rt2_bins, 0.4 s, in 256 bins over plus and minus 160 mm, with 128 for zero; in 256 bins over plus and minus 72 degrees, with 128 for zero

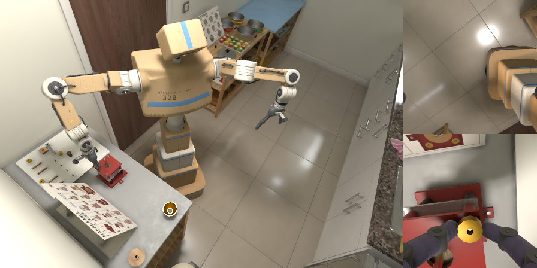R 210 -522 145, 0 0 -100, -91 -42 0, 21, tips 0 -19 147, 0 19 147. L 385 414 402, 0 0 -100, 0 -100 0, 126, tips 0 75 146, 0 -74 147. Base. Camera 955 -293 1305, -54 29 -79, 34 93 10

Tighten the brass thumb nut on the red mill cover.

0 128 128 128 128 128 39 246 128 133 126 128 120 125 128 128 128 128 128 128 0 128 128 128 128 128 128 128 128 128
